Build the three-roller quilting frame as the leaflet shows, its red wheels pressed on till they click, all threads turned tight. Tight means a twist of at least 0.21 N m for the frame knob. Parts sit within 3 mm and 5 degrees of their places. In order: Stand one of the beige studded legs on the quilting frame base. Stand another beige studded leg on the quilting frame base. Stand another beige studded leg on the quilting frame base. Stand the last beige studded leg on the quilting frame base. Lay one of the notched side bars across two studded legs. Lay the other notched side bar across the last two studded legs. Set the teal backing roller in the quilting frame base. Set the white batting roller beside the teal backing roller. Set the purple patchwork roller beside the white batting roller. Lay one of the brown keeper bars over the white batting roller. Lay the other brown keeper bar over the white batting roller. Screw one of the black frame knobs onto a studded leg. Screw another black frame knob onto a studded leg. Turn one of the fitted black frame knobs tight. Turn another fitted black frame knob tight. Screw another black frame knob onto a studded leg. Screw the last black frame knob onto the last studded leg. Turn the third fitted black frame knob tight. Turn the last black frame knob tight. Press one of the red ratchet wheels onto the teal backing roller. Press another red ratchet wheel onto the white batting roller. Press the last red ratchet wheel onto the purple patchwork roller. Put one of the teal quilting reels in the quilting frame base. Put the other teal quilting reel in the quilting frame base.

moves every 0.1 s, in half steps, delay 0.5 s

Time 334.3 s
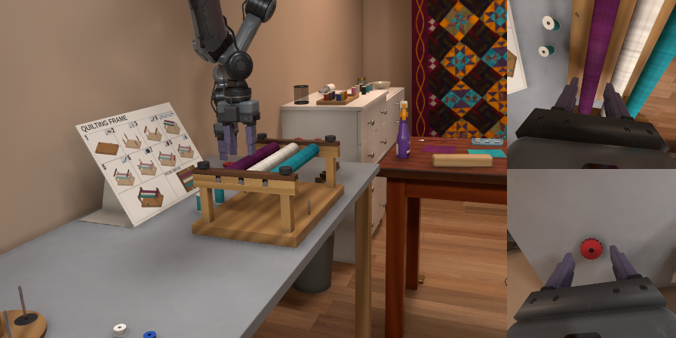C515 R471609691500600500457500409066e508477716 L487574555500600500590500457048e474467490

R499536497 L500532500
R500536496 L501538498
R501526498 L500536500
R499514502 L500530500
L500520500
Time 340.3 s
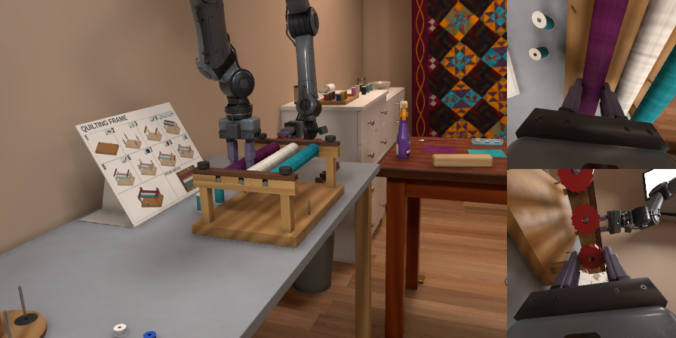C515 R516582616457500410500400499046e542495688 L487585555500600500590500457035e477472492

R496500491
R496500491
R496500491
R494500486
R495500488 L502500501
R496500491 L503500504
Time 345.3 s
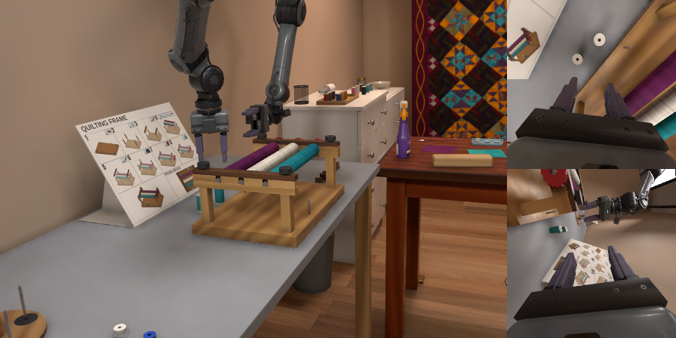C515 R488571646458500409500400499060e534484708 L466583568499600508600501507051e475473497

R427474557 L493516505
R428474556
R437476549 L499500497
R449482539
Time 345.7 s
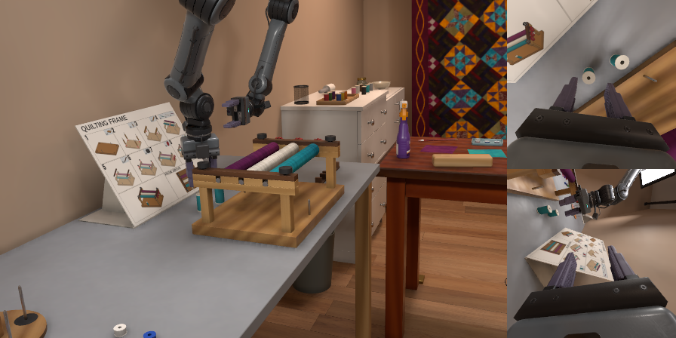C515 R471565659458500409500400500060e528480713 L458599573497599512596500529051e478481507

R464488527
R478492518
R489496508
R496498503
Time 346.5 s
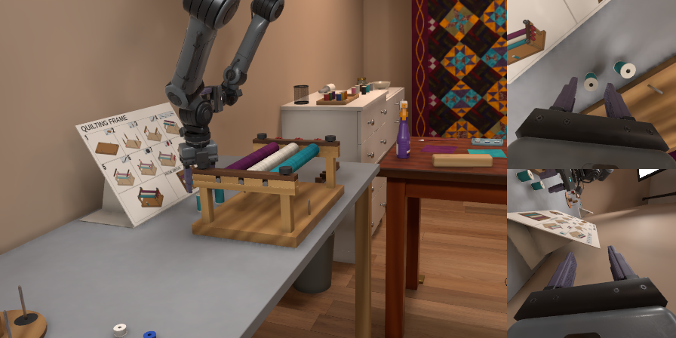C515 R449556678458500409500400500060e515477717 L457602574495599513594500533051e479483510

L500520500
L500538500
L503540504
L501532503
L500516500
L501506498
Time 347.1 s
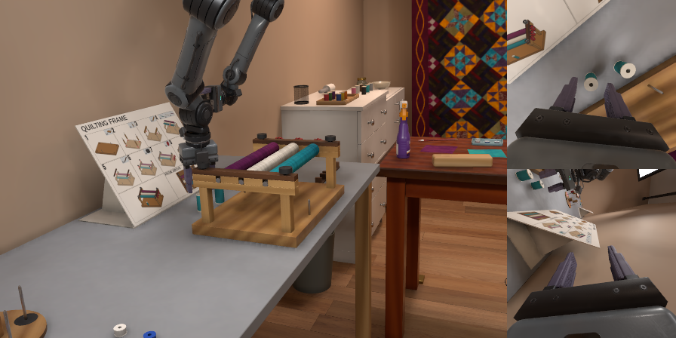C515 R449556678458500409500400500060e515477717 L457603574495599513594500533051e479483510

hold
hold
L499498502500500500460
L500498500500500500460
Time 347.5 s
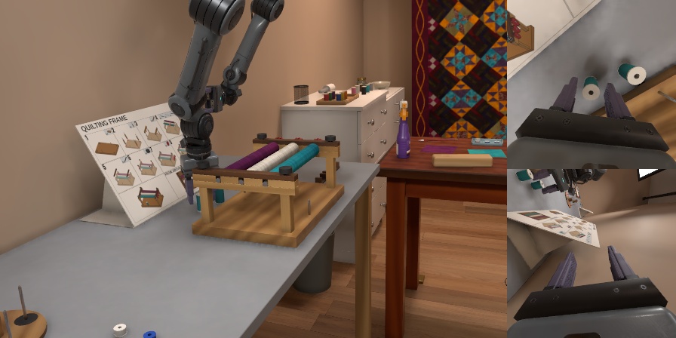C515 R449556678458500409500400500060e515477717 L457611574495599513594500533051e481487517

L500500500500500500460
hold
hold
L500500500500500500460
hold
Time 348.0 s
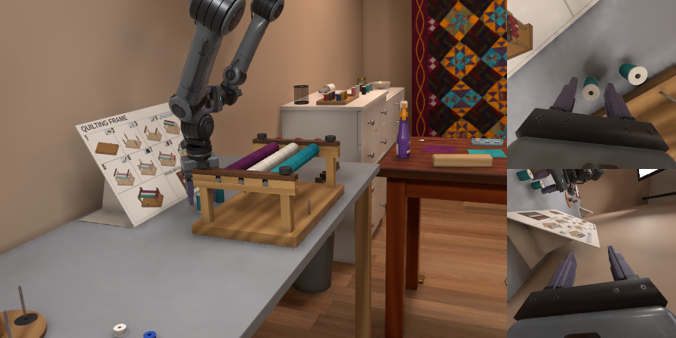C515 R449556678458500409500400500060e515477717 L457611574495599513594500533051e481487517

hold
hold
hold
hold
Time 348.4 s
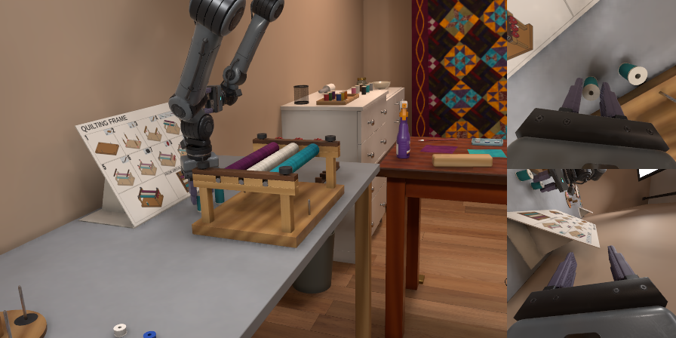C515 R449556678458500409500400500060e515477717 L457611574495599513594500533027e481487517

hold
L501476498
L506450496500498500500
L517432488500494500500
L530420484501490498500
L542414478499486497500
L546414476498484499500
L547414477500484500500
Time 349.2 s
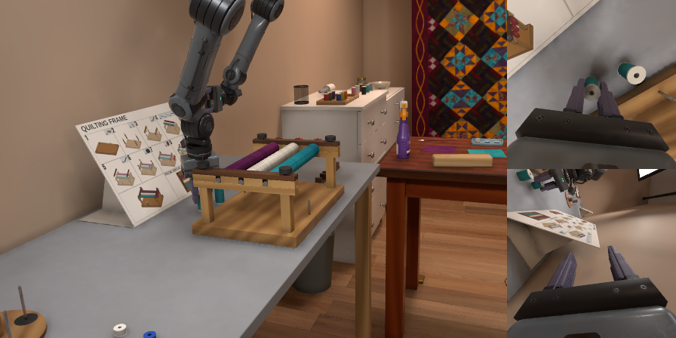C515 R449556678458500409500400499060e515477717 L457609574495599513594500533026e481486515

L546414474500484500500
L546414474500486500500
L547414477501486498500
L550416476499484497500
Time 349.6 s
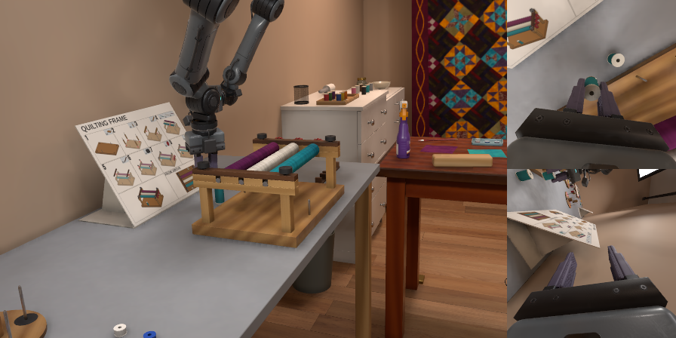C515 R449556678458500409500400500060e515477717 L463591571495599513592500540026e481480500

L555420471498486499500
L561426468498486499500
L567434464498484499500
L572446462498482499500
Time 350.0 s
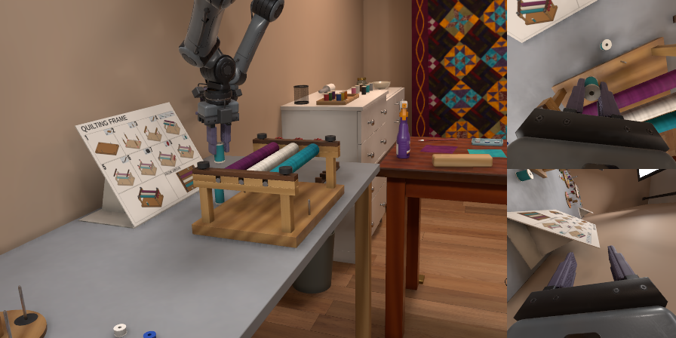C515 R449556678458500409500400500060e515477717 L473572565493599512586500551026e485474485

L581458458501482498500
L588476454501482498500
L588492457500482500500
L569506469500484500500
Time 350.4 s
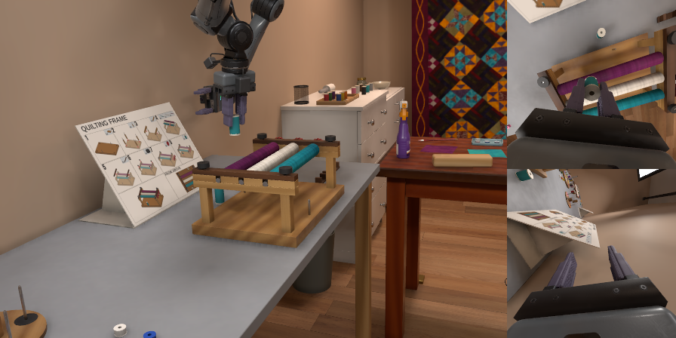C515 R449556678458500409500400500060e514477717 L485554558492599511580500560026e489469476

L544514479500488500500e590468458
L532518485500492500500e577470467
L533520483502492501500
L529530481502490501500
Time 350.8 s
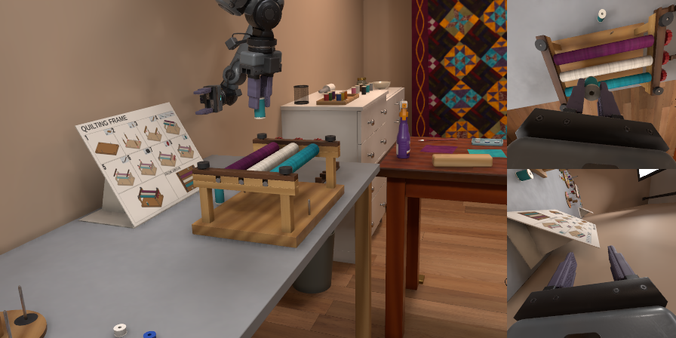C515 R449556678458500409500400500060e514477717 L502544549491599510571499570026e500465466

L531552478499486502500
L532572480501484503500
L529586483501486503500
L521596488500486500500
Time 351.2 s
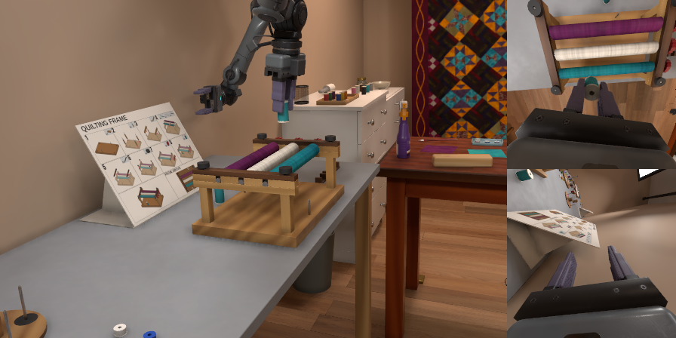C515 R449556678458500409500400499060e514477717 L515547543490599509564500577026e519458456

L516598495500486500500
L512594495500486500500
L507584495500488500500
L504568497500492500500
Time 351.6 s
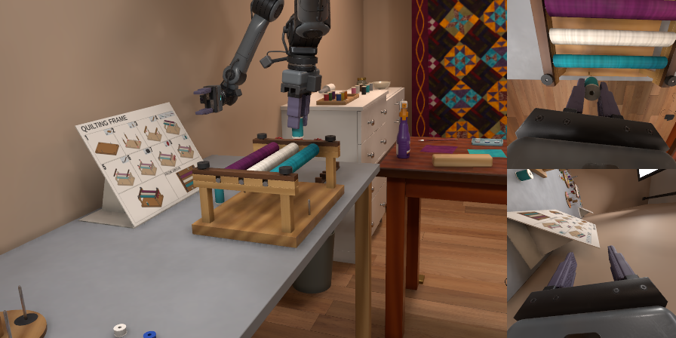C515 R449556678458500409500400499060e514477717 L523558538489599508555499583026e525459455

L503546499
L503530499
L501516498
L498508499
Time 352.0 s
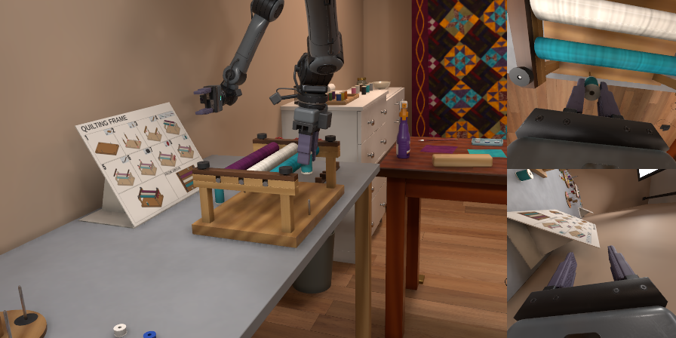C515 R449556678458500409500400499060e514477717 L526580536488599507546500589026e525470462

hold
hold
L500500500
hold
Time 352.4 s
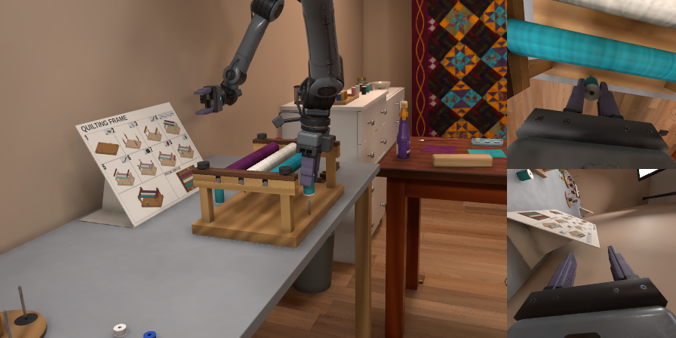C515 R449556678458500409500400500060e515477717 L527591535488599506543500590026e525475467

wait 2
L500502500500498500500
L500504500
L500508500
L500510500
L500510500
L500510500
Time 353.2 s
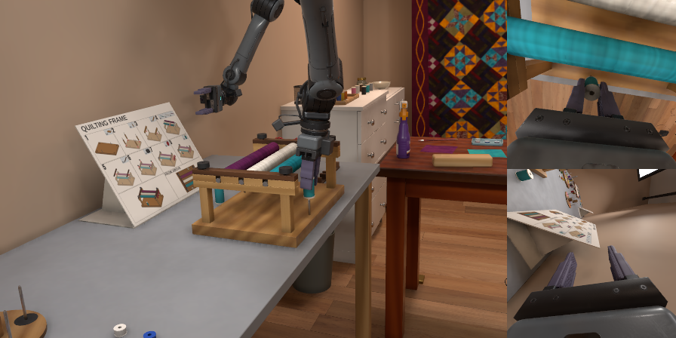C515 R449556678458500409500400500060e514477717 L527592535488599506543500590026e525476467

L500512500
L500512500
L502510501
L500510500
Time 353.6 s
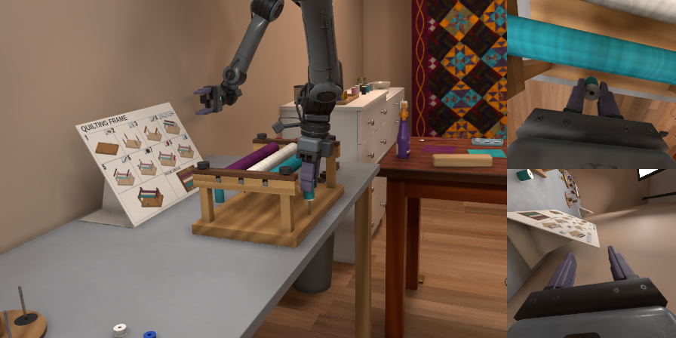C515 R449556678458500409500400500060e514477717 L527594535488599506542500591026e525477468

L500510500
L500510500
L500512500
L500512500
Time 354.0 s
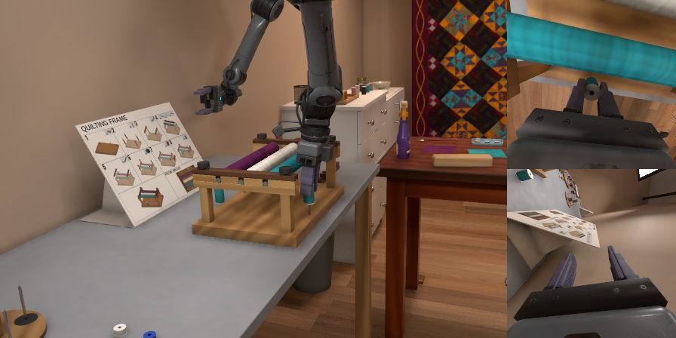C515 R449556678458500409500400500060e514477717 L527596535488599506542500591026e525478469

L500510500
L500510500
L500512500
L500510500
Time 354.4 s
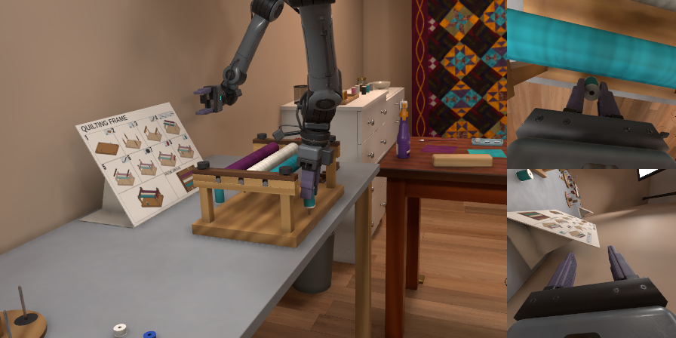C515 R449556678458500409500400500060e514477717 L527599535488599506542500591026e525479470

L500510500
L500510500
hold
hold
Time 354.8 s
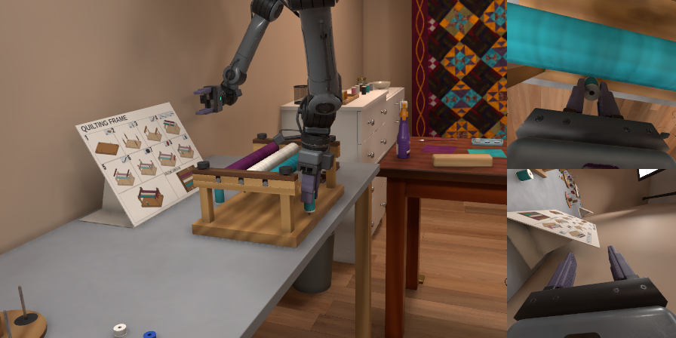C515 R449556678458500409500400500060e514477717 L527601535488599506542500591026e525481472

L500502500500500500518
hold
hold
hold
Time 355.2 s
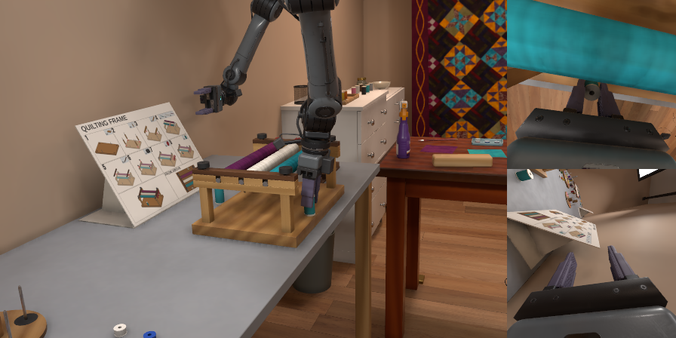C515 R449556678458500409500400500060e514477717 L527604535488599506542500591026e525482473

hold
hold
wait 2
R506510479508496506490 L500478500
R512522457518490513500 L502454496
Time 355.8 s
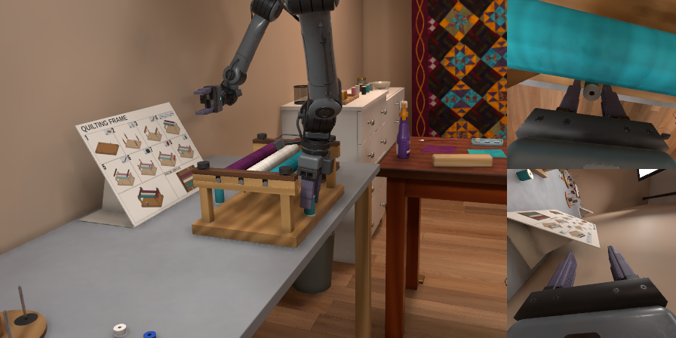C515 R449556678458500409500400500060e514477717 L527604535488599506542500591045e524482473

R514526440521486515500 L512442477
R514530436525484517500 L523442458
R519532436526484520500 L537454438
R519532436526484520500 L543470423
R517532435527484518500 L545476415e521442461
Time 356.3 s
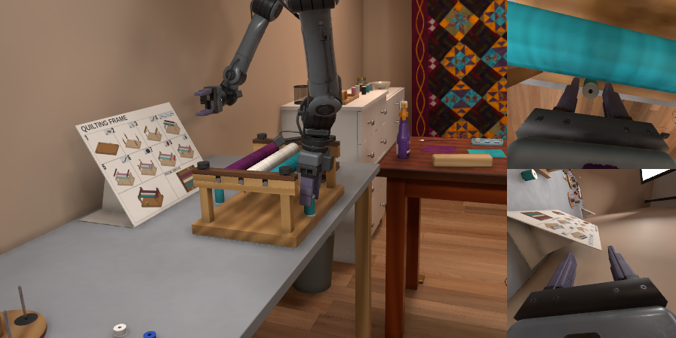C515 R450558675460503409504400495059e514477717 L527600536488599506542500591044e525481472

R516530436527484518500 L539476412e520442465
R515530438527484518500 L532474413
R517532439527484518500 L528472413
R516532436527482518500 L518470411
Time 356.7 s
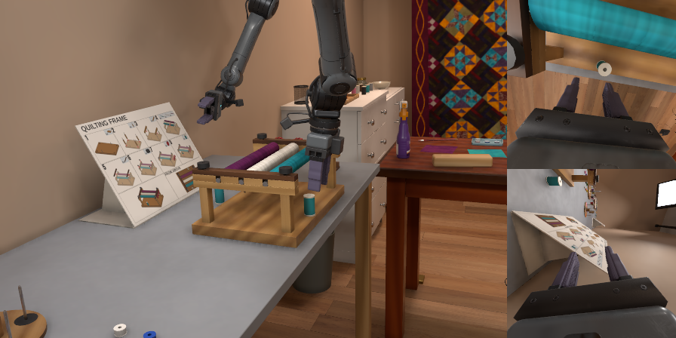C515 R453564661469516406519404478050e511475718 L533589525488599506542500591044e528471463

R516532436527482518500 L508468408
R513532437526484520500 L491466411
R515532438526484520500 L476466414
R515530438527484518500e478512480 L461466420
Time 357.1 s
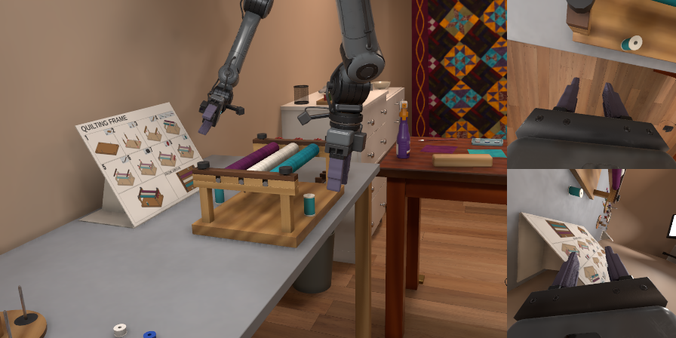C515 R456571647477532408535414462050e506474718 L540584505488599506542500591044e533457454

R514530440527484518500e478514478 L453466428
R512532439526484520500e482520473 L452470443
R515532438527484518500e485524468 L458476454
R514530440527484518500e484524465 L469484469
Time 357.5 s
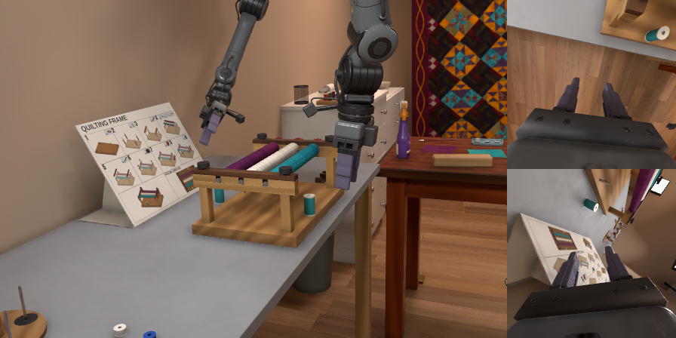C515 R459579632484547413552430452050e502476715 L540576485487599506542500591044e538441449

R513530442526486520500 L478490480
R513530442526486520500 L488496492
R515530438527484518500
R512530439527484518500
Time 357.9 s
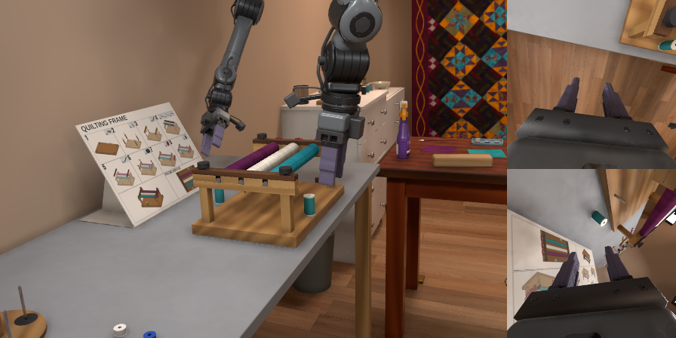C515 R462586618486562423567449446050e497480710 L530569471488599506542500591044e541428447

R512530441527484518500
R511528443525486517500
R512524445522486518500
R509520460518488513500e490518448
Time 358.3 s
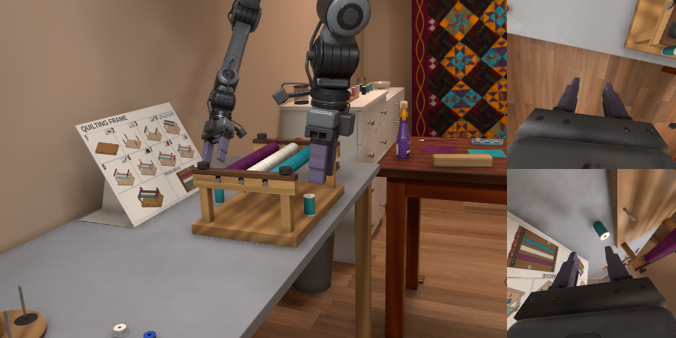C515 R465593605485575435579470447050e494486701 L526567467488599506542500591044e542424447

R506514474513494509500e489510463
R499506488507498504500e495504482
R502502496
R502500501500500500500
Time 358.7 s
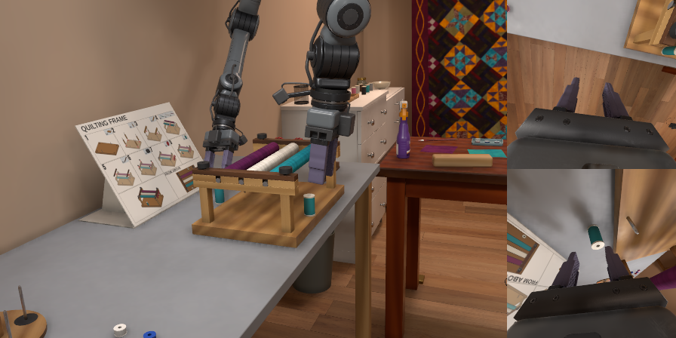C515 R467599592481584449588491453050e492493688 L526567467488599506542500591044e542424447

hold
R500502500
R502518501
R504536502500498500500
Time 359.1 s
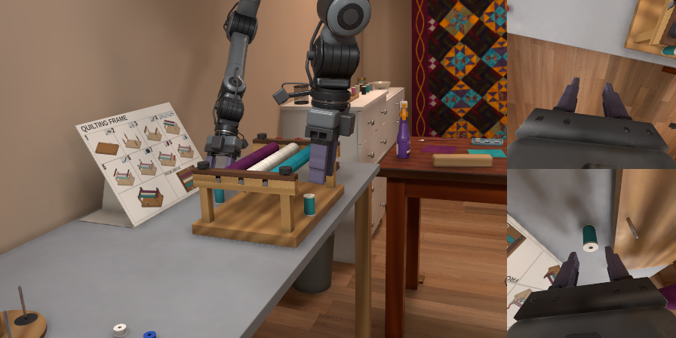C515 R468602586479587455590500457050e490496680 L526567467488599506542500591044e542425447

R504540502
R500534500
R500520500
hold
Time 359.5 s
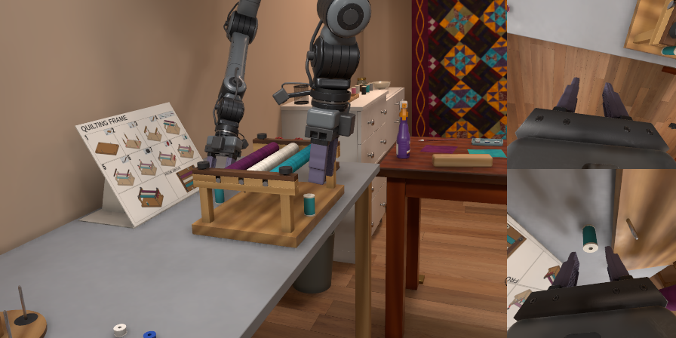C515 R468602587479587455590500457050e490496679 L526567467488599506542500591044e542425447

hold
R499500502500500500460
R500500500500500500460
R500500500500500500460
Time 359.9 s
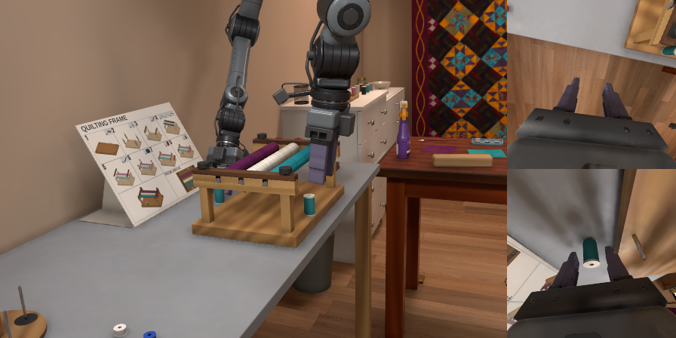C515 R468610587479587455591500458050e492498674 L526567467488599506542500591044e542425447

hold
R500500500500500500460
R500500500500500500467
hold
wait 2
